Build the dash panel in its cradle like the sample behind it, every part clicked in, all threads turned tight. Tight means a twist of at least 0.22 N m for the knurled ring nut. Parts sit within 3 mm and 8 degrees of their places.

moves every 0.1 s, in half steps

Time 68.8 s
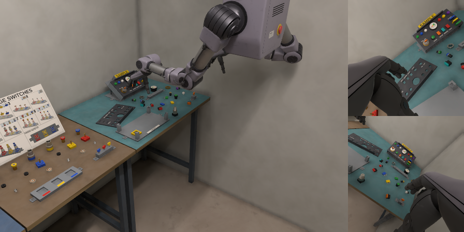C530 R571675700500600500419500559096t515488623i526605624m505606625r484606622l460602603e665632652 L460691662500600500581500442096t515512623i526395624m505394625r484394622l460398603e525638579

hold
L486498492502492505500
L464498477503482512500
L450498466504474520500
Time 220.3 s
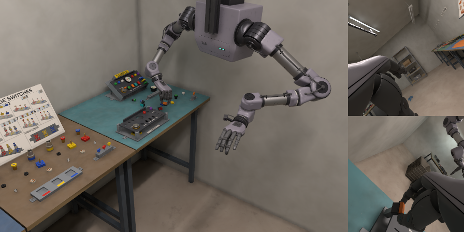C530 R493719672492597476582493443009t514530624i522562625m505545563r488543555l472540551e507632755 L557689511467577445540564566096t515512623i526395624m505394625r484394622l460398603e663644561

R435506426471510515500
R435508426471512515500
R438508430470512517500t505517495
R445510437470512517500
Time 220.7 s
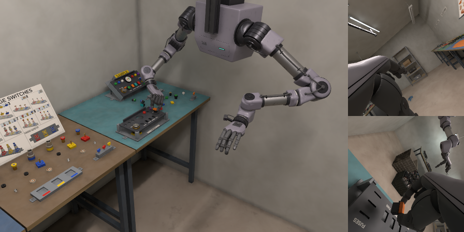C530 R479720656479587456578489439009t515529624i522562625m505545563r488543555l472540551e513648746 L557689511467577445540564565096t515512623i526395624m505394625r484394622l460398603e663644561

R452514445469512519500
R461516456469512519500
R470520464471510520500
R477526474475510517500
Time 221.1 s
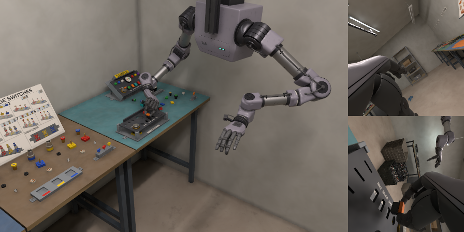C530 R470723646464572441575485436009t516529624i522562625m505545563r488543555l472540551e520659737 L557689511467577445540564566096t515512623i526395624m505394625r484394622l460398603e663644561

R484522482481508513500t502512497i499489497
Rt502507498i499493498
R498502499
Rm500500501r500500501l500500501
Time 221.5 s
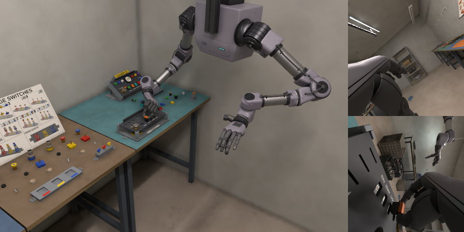C530 R469725644459567438574484435010t516529624i522563625m505545563r488543555l472540551e524663733 L557689511467577445540564566096t515512623i526395624m505394625r484394622l460398603e663644561

hold
R500500500502500501500
R499500502506498501500
R499502502506498501500
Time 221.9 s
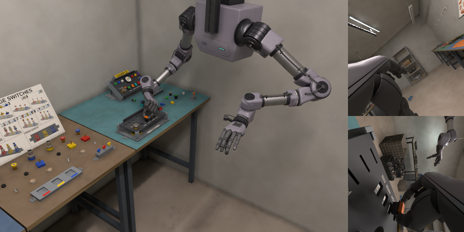C530 R469725644460568439574485435010t517529624i522563625m505545563r488543556l472540551e523662734 L557689511467577445540564566096t515512623i526395624m505394625r484394622l460398603e663644561

R499504502
R500506500
R500508500
R500508500
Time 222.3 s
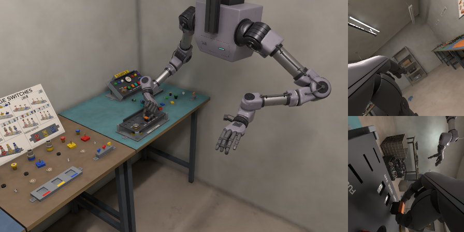C530 R469727645460569439574486435010t517529624i522563625m505545563r488543556l472540551e523663733 L557689511467577445540564566096t515512623i526395624m505394625r484394622l460398603e663644561

R502508501
R500506500
hold
hold
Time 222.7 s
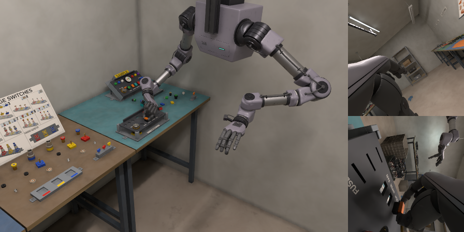C530 R469728645460569439574486435010t517529624i522563625m505545563r488543556l472540551e523663732 L557689511467577445540564566096t515512623i526395624m505394625r484394622l460398603e663644561

hold
R502508501
R500514500
R500510500
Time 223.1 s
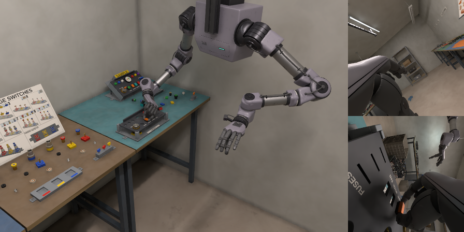C530 R469729645460569439574486435010t517529624i522563625m505545563r488543556l472540551e524664731 L557689511467577445540564566096t515512623i526395624m505394625r484394622l460398603e663644561

R500504500t500506499i499494498
Rt500502500i500498500
Rt500499500i500501500
hold
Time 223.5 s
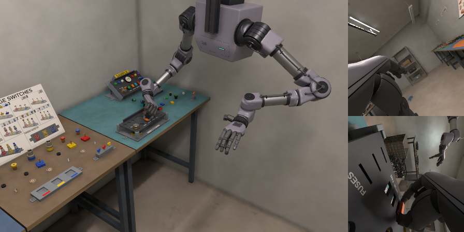C530 R469730645460569439574486435011t516528625i522564626m505545563r488543556l472540551e524664731 L557689511467577445540564566096t515512623i526395624m505394625r484394622l460398603e663644561

Rt501499500i500501500
Rt501499500i500501500
Rt501496500i500503500
Rt501492500i501506500m500499503r500499503l500499502
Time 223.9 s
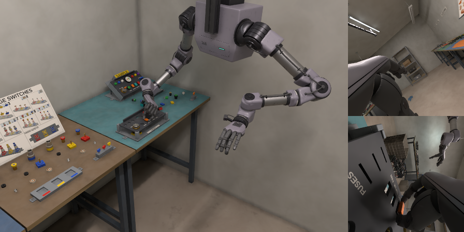C530 R469730645460569439574486435014t516526624i522567626m505545564r488543556l472540552e524664731 L557689511467577445540564566096t515512623i526395624m505394625r484394622l460398603e663644561

Rt500491500m500499507r500499505l501498505
Rm500499507r500499505l501498506
Rt499495500m500500506r500499505
Rm500500504r500499504l500500503
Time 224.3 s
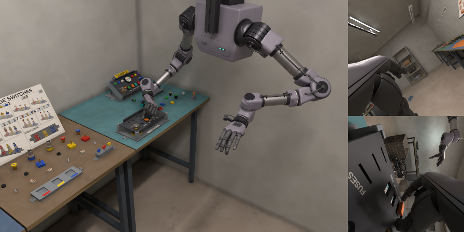C530 R469730645460569440574486435023t515519624i523571626m505544572r489541563l473538558e524664731 L557689511467577445540564566096t515512623i526395624m505394625r484394622l460398603e663644561

Rm500500503r500499504l500500502
Rr500499502
hold
Rt501500501
Rt501501501
hold
R500494500t501502500
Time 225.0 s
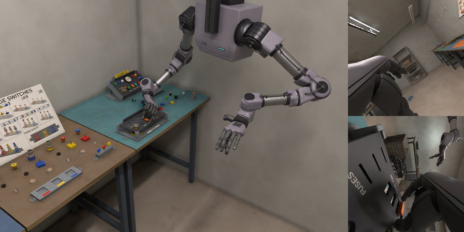C530 R469730645460569440574486435023t514519625i523571626m505544574r489540566l473538559e524664731 L557689511467577445540564566096t515512623i526395624m505394625r484394622l460398603e663644561

R500488500
R500484500t500502500
R499482502503500499500t500500499i500502500
R498478510512500492500t500499500
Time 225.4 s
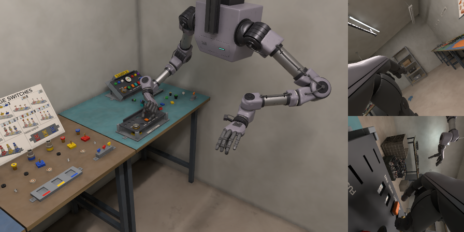C530 R469726645460570441574487434022t515520624i523572626m505544574r489540566l473538559e523663733 L557689511467577445540564566096t515512623i526395624m505394625r484394622l460398603e663644561

R494470519522500486500
R489474528526500481500
R489480534527500479500
R488484545530498478500
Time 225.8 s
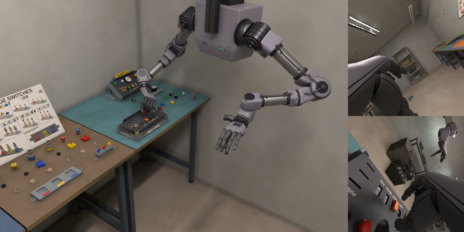C530 R467721652471585457573490432024t515519625i523573626m505544574r489540566l473538559e513655740 L557689511467577445540564566096t515512623i526395624m505394625r484394622l460398603e663644561

R486486555530498478500
R482490564530498478500
R483494571530500478500
R481496575529500480500
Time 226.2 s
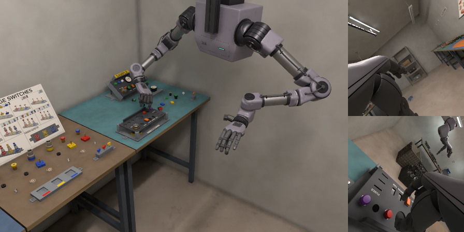C530 R464720665484595474572493431024t515519625i523573626m505544574r489540566l473538559e502645744 L557689511467577445540564566096t515512623i526395624m505394625r484394622l460398603e663644561

R481498579531498481500
R480498577530498478500
R480500577530500478500
R483504576531500481500
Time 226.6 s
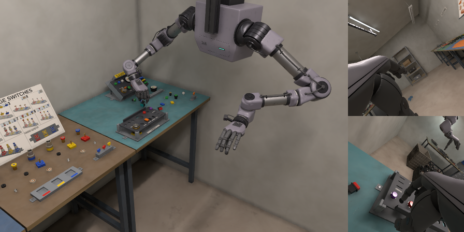C530 R460720686501600499572499430024t515519625i523573626m505544574r489540566l473538559e494639745 L557689511467577445540564566096t515512623i526395624m505394625r484394622l460398603e663644561

R483508576531498481500
R482512573530498478500
R482518569531500479500
R484524559531500479500
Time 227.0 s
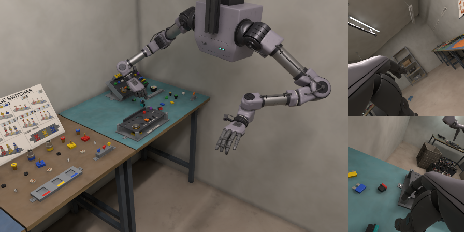C530 R457723702516596521572503431024t515519625i523573626m505544574r489540566l473538559e491642741 L557689511467577445540564566096t515512623i526395624m505394625r484394622l460398603e663644561

R486530551531498479500
R489536539531498479500
R491542529529500480500
R494548517523498484500
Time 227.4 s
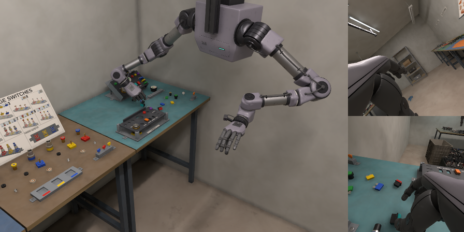C530 R455730711530586541573506432024t515519625i523573626m505544574r489540566l473538559e486652728 L557689511467577445540564565096t515512623i526395624m505394625r484394622l460398603e663644561

R496548509516498490500
R499534502509498495500
hold
R500502500
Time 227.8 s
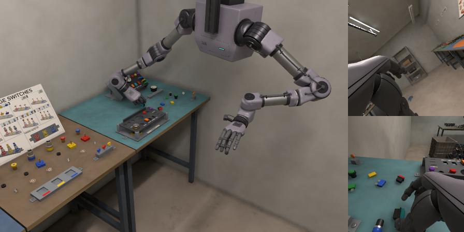C530 R455736712533583546574507433024t515519625i523573626m505544574r489540566l473538559e483656720 L557689511467577445540564566096t515512623i526395624m505394625r484394622l460398603e663644561

hold
R500502500
R501514498
R501526498
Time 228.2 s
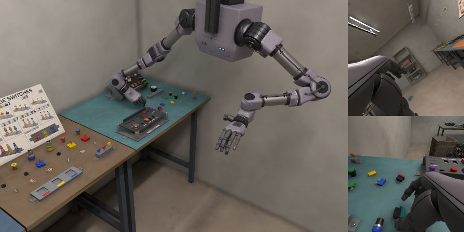C530 R455737712533583545574508433024t515519625i523573626m505544574r489540566l473538559e483656719 L557689511467577445540564566096t515512623i526395624m505394625r484394622l460398603e663644561

R501530498
R501528498t500503500i500497500
R500520500t500506500i500494500
R498512499t500506500
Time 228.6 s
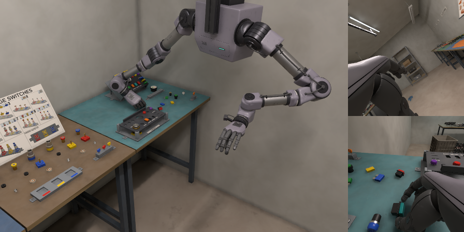C530 R455742712533583545574508433020t515522625i523570626m505544574r489540566l473538559e481658714 L557689511467577445540564565096t515512623i526395624m505394625r484394622l460398603e663644561

R500508500t500506500i500495500
Rt500503499i500496499
Rt500509498i499491498m500500498r500500499l500500499
Rt500512497i499489497m500500497r500500497l500500497
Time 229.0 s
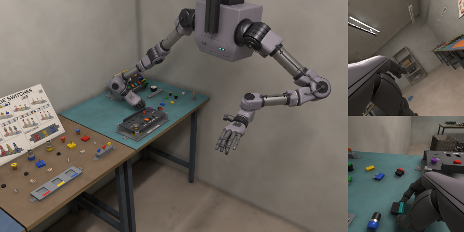C530 R455743712532583546574508433012t516526624i522564625m505544574r489540566l473538559e481658714 L557689511467577445540564566096t515512623i526395624m505394625r484394622l460398603e663644561

Rt501516496i499486496m500500497
Rt501517495i499487495m500500497r500500497
Rt501518495i499487495m500500497r500500497l500500498
Ri499486495m500500497l500500498
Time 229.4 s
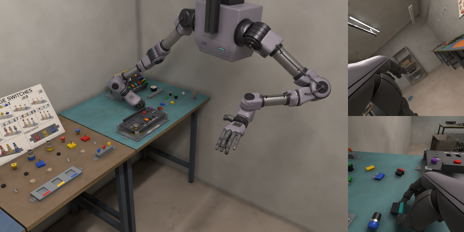C530 R455743712532583546574508433009t516528624i522561625m505544569r489540561l473538556e481658714 L557689511467577445540564566096t515512623i526395624m505394625r484394622l460398603e663644561

Rm500500497r500500497l500500498
Rm500500497l500501498
R501500498m500500497r500501497l500501498
R501496498
R501490498m500501498r500501498l500501498
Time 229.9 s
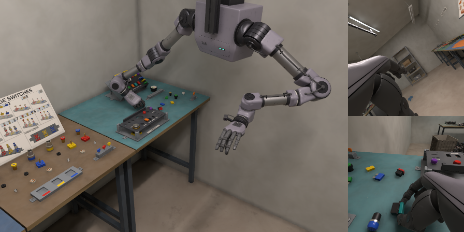C530 R455743712532583546574508433009t514529624i522561625m505544565r488541557l473539553e481658714 L557689511467577445540564566096t515512623i526395624m505394625r484394622l460398603e663644561

R501484498t503511497i499491497m500501498r500501499
R502480501t503507499i499495499r500501499
R500474500r500501499l500501499
R500464500499500502500r500501500
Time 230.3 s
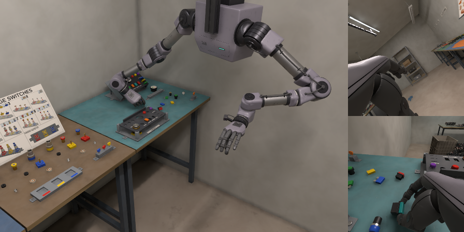C530 R455739712532583546574508433010t515529624i522563626m505545563r488542556l472540551e483657718 L557689511467577445540564566096t515512623i526395624m505394625r484394622l460398603e663644561

R501452498493500506500t502506499i499493498
R505444494487500509500t502507498i499491497
R507446484478502514500t502509498i499490497
R511452476472502518500t502511497i499489496
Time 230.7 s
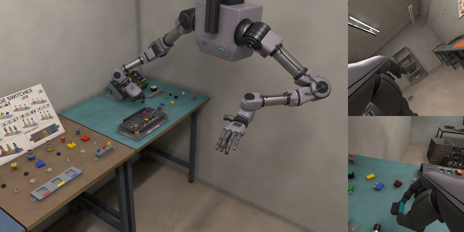C530 R456728709526589538574507433010t515528624i522562625m505545563r488543556l472540551e487651731 L557689511467577445540564566096t515512623i526395624m505394625r484394622l460398603e663644561

R515460467469502519500t502513496i499487495
R517468457469502519500t502515496i499486495r500500499
R518476447467502520500t503517495i499485494
R521480439467502520500
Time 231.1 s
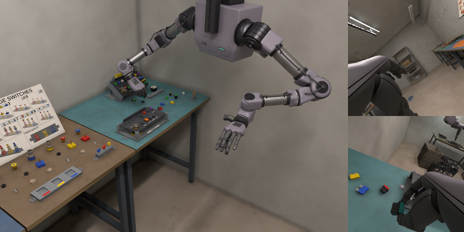C530 R459721700512598517572503431009t515529624i522562625m505545563r488543556l472540551e491639743 L557689511467577445540564566096t515512623i526395624m505394625r484394622l460398603e663644561

R524486434467502520500
R523492429469502521500
R523496429468502523500
R523500429466502522500
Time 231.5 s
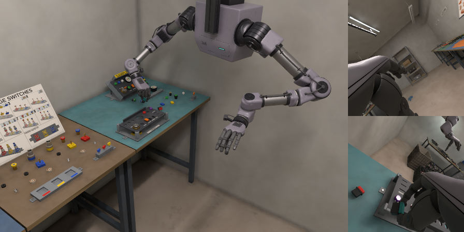C530 R463718686500600497572498430009t515529624i522562625m505545563r488543555l472540551e494634749 L557689511467577445540564566096t515512623i526395624m505394625r484394622l460398603e663644561

R523504429466502522500
R523506429469502521500
R523506429469502521500
R524506434469502521500
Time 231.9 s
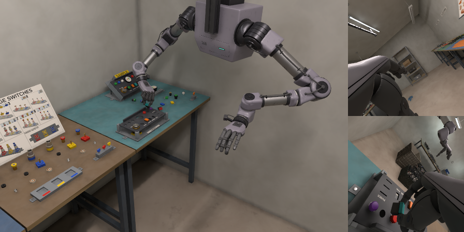C530 R468719668483594471572492431009t515529624i522562625m505545563r488543555l472540551e503640749 L557689511467577445540564566096t515512623i526395624m505394625r484394622l460398603e663644561

R522510442469502521500t504514496i499488496
R519512449470502522500t503512497i499489497
R515514456469502523500t503510497i499491497
R514516465470500522500t502507499i499494498
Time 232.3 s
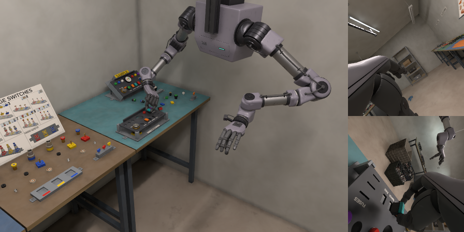C530 R472720657469583453572488432009t516529624i522562625m505545563r488543555l472540551e517650745 L557689511467577445540564566096t515512623i526395624m505394625r484394622l460398603e663644561

R512524475472500518500
R507528479475502517500r500500501
R505518489484502510500l500500501
R502506496
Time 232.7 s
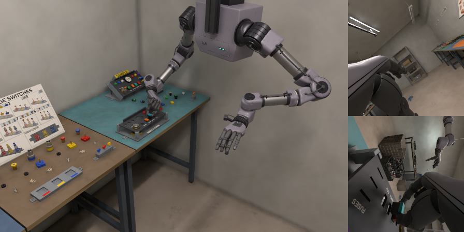C530 R474725651459567438573484434010t516528625i522563625m505545563r488543556l472540551e527658739 L557689511467577445540564565096t515512623i526395624m505394625r484394622l460398603e663644561

hold
hold
R499500502506498501500
R497502501511498501500
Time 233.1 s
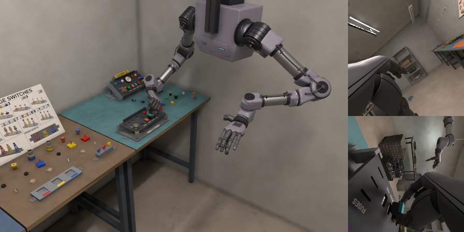C530 R474725651459567439574485434010t516528625i522563625m505545563r488543556l472540552e527658739 L557689511467577445540564566096t515512623i526395624m505394625r484394622l460398603e663644561

R497504501
R500506500503500499500
R500506500
R500506500
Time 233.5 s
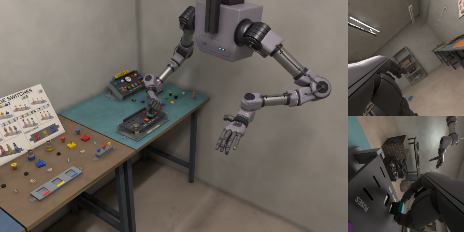C530 R473726651459570441574487434010t516528625i522563625m505545563r488543556l472540552e526658739 L557689511467577445540564566096t515512623i526395624m505394625r484394622l460398603e663644561

R500508500
R500508500
Rt501507498i499492498
Ri499493498
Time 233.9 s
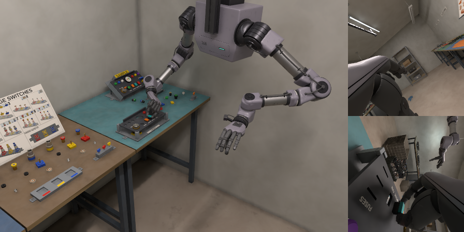C530 R473728651459570441574487434010t516529625i522563625m505545563r488543556l472540552e526659738 L557689511467577445540564566096t515512623i526395624m505394625r484394622l460398603e663644561

hold
Rt501506498m500500501
R500502500
R500508500
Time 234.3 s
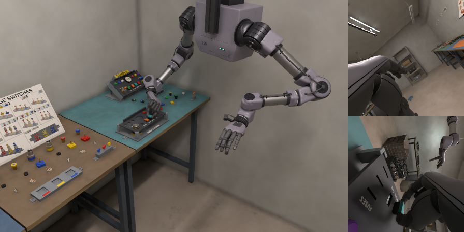C530 R473728651459570441574487434010t516529624i522563625m505545564r488543556l472540552e526659738 L557689511467577445540564566096t515512623i526395624m505394625r484394622l460398603e663644561

R500512500
R500510500
Rt500505499i499494498
Rt500502500i500498500
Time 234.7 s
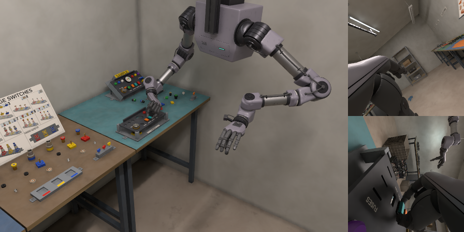C530 R473730651459570441574487434010t516529624i522563625m505545564r488543556l472540552e527660737 L557689511467577445540564566096t515512623i526395624m505394625r484394622l460398603e663644561

Rt500499500i500501500
hold
Rt500499500i500501500
Rt500499500i500501500
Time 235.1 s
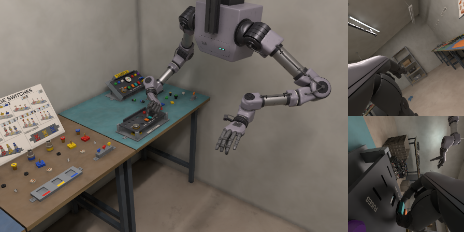C530 R473730651459570441574487434012t516527624i522565626m505545564r488543556l472540552e527660737 L557689511467577445540564566096t515512623i526395624m505394625r484394622l460398603e663644561

Rt500497500i500503500
Rt500494500i501506500m500499503r500499503l500499502
Rt500496500m500499506r500498506l501498505
Rm500499507r500498507l501498506
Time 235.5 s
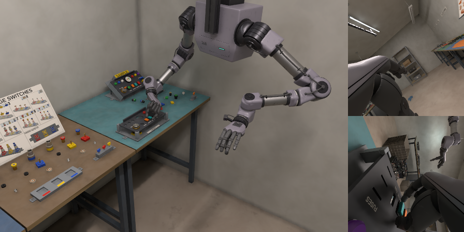C530 R473730651459570441574487434019t516523624i523570626m505544567r488542559l473539554e527660737 L557689511467577445540564566096t515512623i526395624m505394625r484394622l460398603e663644561

Rm500500506r500499505
Rt499499500m500500504r500499504l500499503
Rm500500503
hold
hold
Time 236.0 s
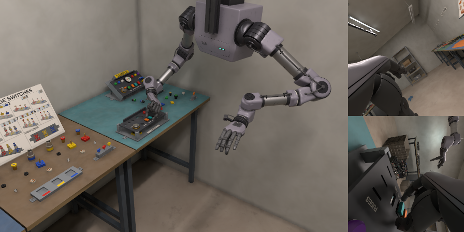C530 R473730651459570441574487434020t515522624i523571626m505543574r489540566l473537559e527660737 L557689511467577445540564566096t515512623i526395624m505394625r484394622l460398603e663644561

R500492500
R500484500
R500482500
R499480502501500498500t500501500
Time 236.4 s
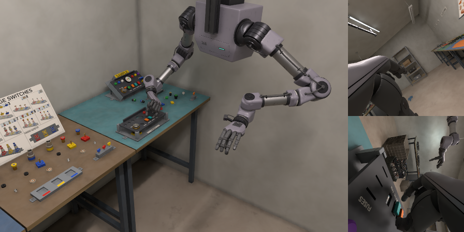C530 R473727651459570441574487434020t515522624i523571626m505543574r489540566l473537559e526658738 L557689511467577445540564566096t515512623i526395624m505394625r484394622l460398603e663644561

R495474511501506489500
R488472521501512478500
R482476534504516473500
R481482542507518470500
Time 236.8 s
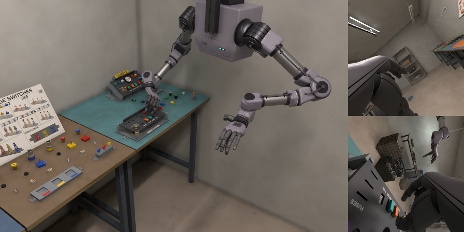C530 R471722655465576445567479428019t515522624i523571626m505543574r489540566l473537559e521652744 L557689511467577445540564566096t515512623i526395624m505394625r484394622l460398603e663644561

R479486552511518470500
R475488559514516469500
R470492565520516472500
R467494568523516473500
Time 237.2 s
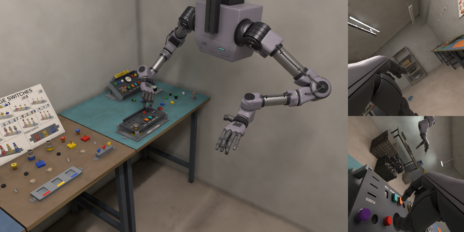C530 R466720668477588458551474418019t515522624i523571626m505543574r489540566l473537559e511640751 L557689511466577445540564566096t515512623i526395624m505394625r484394622l460398603e663644561

R466498570522516475500
R467500568522516477500
R467500566523518478500
R466500566524520480500
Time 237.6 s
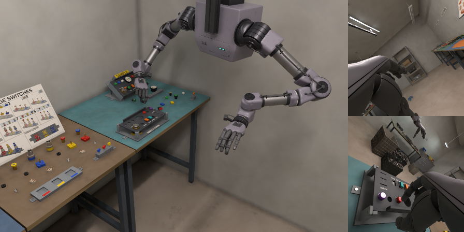C530 R460719682489596473538480410019t515522624i523571626m505543574r489540566l473537559e500628754 L557689511466577445540564566096t515512623i526395624m505394625r484394622l460398603e663644561

R465502567524524480500
R467506566522526481500
R470508565521528483500
R475510565517528486500
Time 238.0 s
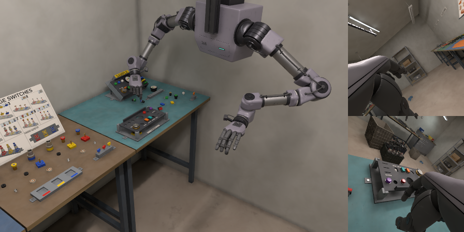C530 R453721699502600493516493401019t515522624i523571626m505543574r489540566l473537559e493619755 L557689511467577445540564566096t515512623i526395624m505394625r484394622l460398603e663644561

R478512563515530487500
R483514561513532486500
R489514557510534487500
R494516552507536490500
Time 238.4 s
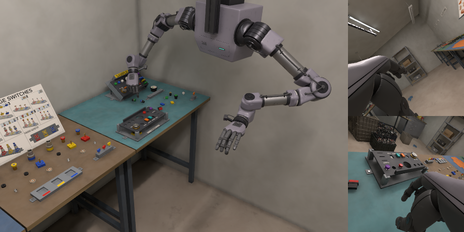C530 R449723711511599501495501400019t515522624i523571626m505543574r489540566l473537559e493617755 L557689511467577445540564566096t515512623i526395624m505394625r484394622l460398603e663644561

R495516548507536490500
R500518544504536491500
R503518537500536491500
R507520534497538492500
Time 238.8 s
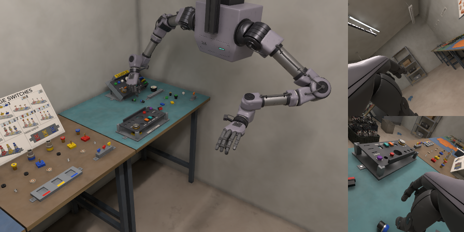C530 R449727722519598499465506406019t515522624i523571626m505543574r489540566l473537559e497619756 L557689511467577445540564566096t515512623i526395624m505394625r484394622l460398603e663644561

R508520530494538493500
R509524528494536495500
R511530525493536497500
R513532519492532498500
